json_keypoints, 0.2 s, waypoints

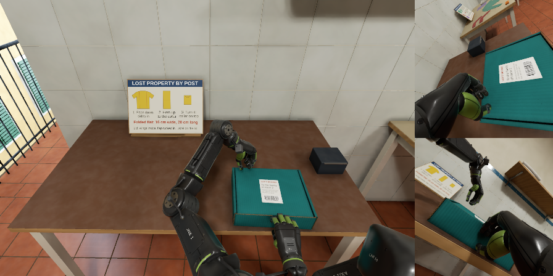R 378 174 848, 71 29 -65, 60 24 76, 24, tips 15 27 124, 21 67 125, 4 66 125, -13 67 121, -28 69 109. L 558 334 920, -6 -3 -100, -70 71 1, 18, tips 15 -30 124, 21 -63 125, 4 -63 125, -13 -64 122, -28 -66 109. Base. Camera -127 211 1572, 74 31 -60, 39 -92 -1
{"right": {"points": [292.9, 139.8, 925.7, 364.4, 168.9, 831.2, 391.1, 179.4, 865.0], "thumb": [15.2, 26.9, 124.0], "index": [20.8, 66.5, 125.4], "middle": [4.0, 66.1, 125.1], "ring": [-12.9, 67.4, 121.3], "little": [-28.0, 68.7, 109.4]}, "left": {"points": [564.9, 337.6, 1039.7, 544.9, 347.2, 920.2, 571.5, 320.0, 919.7], "thumb": [14.7, -30.5, 124.3], "index": [20.9, -63.4, 125.4], "middle": [3.8, -63.5, 125.5], "ring": [-12.6, -63.5, 121.7], "little": [-27.6, -65.9, 109.4]}, "base": [0.0, 0.0, 0.000]}

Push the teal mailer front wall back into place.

{"right": {"points": [303.1, 144.3, 927.2, 373.3, 172.5, 831.4, 400.6, 183.5, 865.0], "thumb": [15.3, 27.3, 124.1], "middle": [4.0, 66.3, 125.2], "ring": [-12.9, 67.5, 121.4], "little": [-27.8, 70.1, 109.3]}, "left": {"points": [565.6, 337.1, 1039.8, 545.6, 346.6, 920.3, 572.1, 319.6, 919.8], "thumb": [14.4, -30.4, 124.2], "index": [21.9, -63.1, 126.0], "middle": [3.9, -63.7, 125.4], "ring": [-12.6, -62.6, 121.7], "little": [-27.5, -65.1, 109.3]}, "base": [-0.2, 0.0, 0.000]}
